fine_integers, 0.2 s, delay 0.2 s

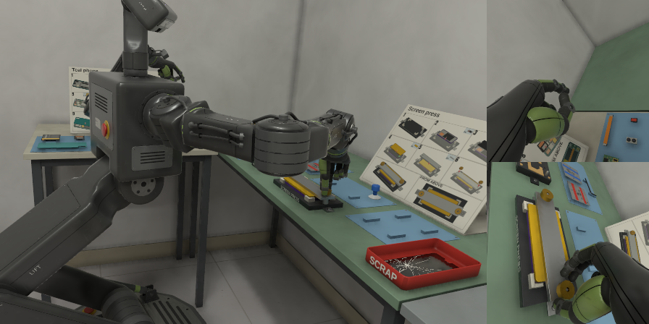R 429 -336 54, 3 -3 -100, 75 66 0, 31, tips 15 24 124, 24 70 125, 6 71 125, -10 40 65, -22 39 60. L 326 468 231, 31 15 -94, -85 -39 -34, 0, tips 33 -78 94, 29 -110 121, 5 -40 64, -10 -37 59, -22 -38 55. Base. Camera -331 -1019 403, 55 78 -28, 83 -55 8
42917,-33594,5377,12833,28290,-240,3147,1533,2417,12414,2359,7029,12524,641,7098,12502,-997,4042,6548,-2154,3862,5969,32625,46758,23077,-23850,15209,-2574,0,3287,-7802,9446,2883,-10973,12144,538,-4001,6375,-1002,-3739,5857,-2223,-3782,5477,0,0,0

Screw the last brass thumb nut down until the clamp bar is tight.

42893,-33544,5409,3356,30886,-361,0,1932,5984,11024,2147,5211,11981,541,5392,11847,-993,4027,6217,-2122,3946,5750,32592,46743,23100,-23847,15205,-2574,0,3322,-7782,9510,2880,-10956,12117,537,-3993,6373,-1004,-3741,5846,-2203,-3791,5479,-5,0,1
